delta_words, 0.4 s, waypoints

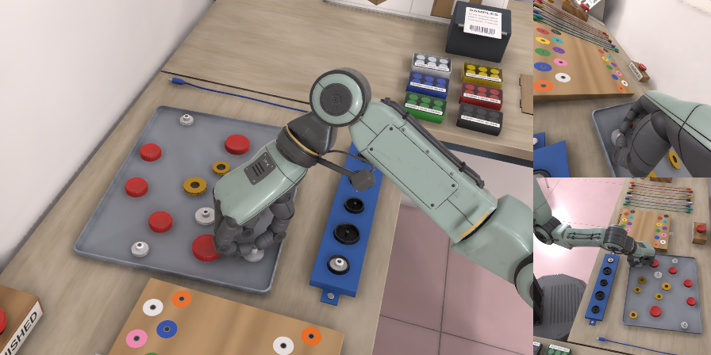R 13 670 549, 0 100 0, -92 0 -40, 0, tips 22 42 129, 25 66 132, 8 52 90, -13 48 79. Camera 681, 4 69 72, 100 -5 0

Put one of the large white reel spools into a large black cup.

R right 2 up 11 cw 1t501505497i501495498m500500493r500500494
